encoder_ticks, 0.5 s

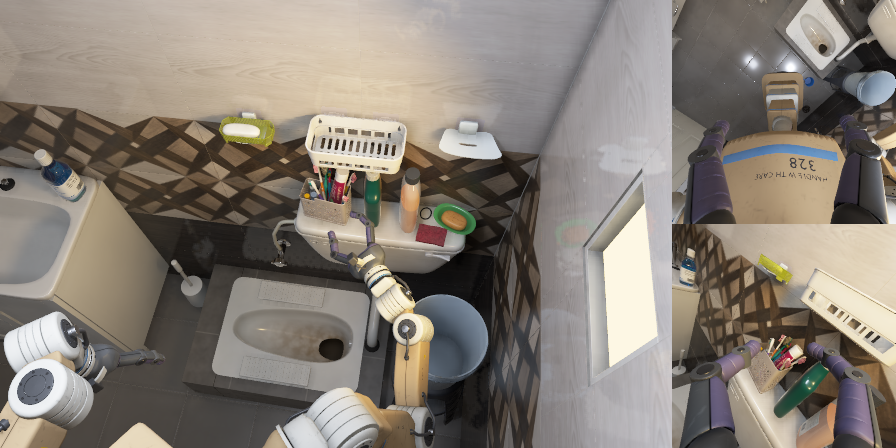R joints -14 20 47 102 -37 -4 90, 427 -567 1175, 99 -12 -10, -6 -88 48, 54, tips 0 -36 146, 0 35 147. L joints 164 -19 -122 69 -50 85 -80, 283 -25 1465, 0 0 -100, 0 -100 0, 126, tips 0 75 146, 0 -74 147. Torso joints 724. Camera -115 -240 2379, 41 -23 -88, -58 -81 -6
1891,2271,2579,3212,1625,1999,3071,54,0,-36,146,0,35,147,3911,1829,656,2827,1481,3016,1137,126,0,75,146,0,-74,147,724

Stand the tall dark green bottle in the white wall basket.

2008,2163,2582,3119,1781,1937,3064,55,0,-36,146,0,35,147,3911,1829,656,2827,1481,3016,1137,126,0,75,146,0,-74,147,724
